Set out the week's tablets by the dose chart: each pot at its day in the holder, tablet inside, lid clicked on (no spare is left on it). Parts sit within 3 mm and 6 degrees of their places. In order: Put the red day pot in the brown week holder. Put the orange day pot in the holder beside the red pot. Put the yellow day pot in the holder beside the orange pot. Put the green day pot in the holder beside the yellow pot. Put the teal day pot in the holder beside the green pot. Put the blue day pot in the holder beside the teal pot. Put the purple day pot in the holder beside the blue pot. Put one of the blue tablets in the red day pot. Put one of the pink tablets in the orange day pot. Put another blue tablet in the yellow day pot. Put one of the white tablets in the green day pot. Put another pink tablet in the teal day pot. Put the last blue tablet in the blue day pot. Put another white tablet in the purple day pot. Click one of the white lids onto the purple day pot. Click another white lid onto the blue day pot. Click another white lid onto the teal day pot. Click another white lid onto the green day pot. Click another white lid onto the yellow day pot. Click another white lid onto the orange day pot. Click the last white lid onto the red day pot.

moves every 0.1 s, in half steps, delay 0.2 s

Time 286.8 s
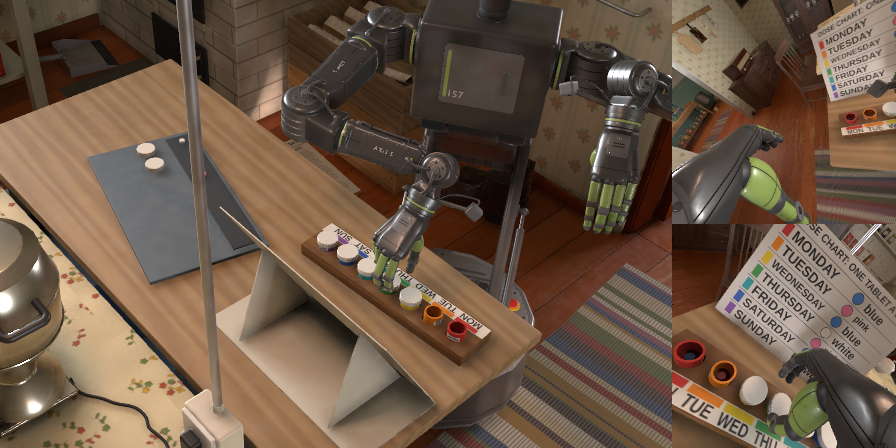C542 R536794545500600500427500431052t515513624i524580625m506580626r490541566l478539559e490742603 L622742539500600500527500596096t515512623i521394624m504394625r487393622l472396602e695731577

R418500562502506500500
R418502562502506500500
R416502561502506500500e429492593
R416502561502506500500e433486601
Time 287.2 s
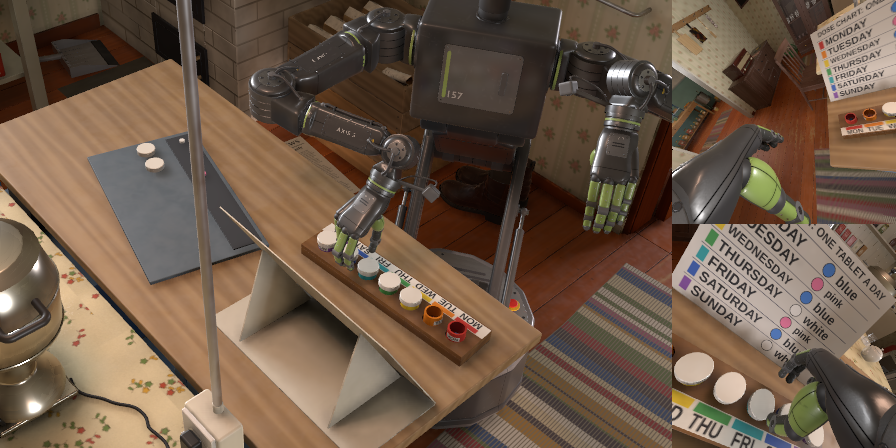C542 R517794560500600500424500434052t515513624i524580625m506580626r490540566l479539560e474742618 L622742539500600500527500596096t515512623i521394624m504394625r487393622l472396602e695731577

R418500562500506500500e442490607
R418500564502506500500e448494615
R416500561502506500500e458490619
R416502561502506500500
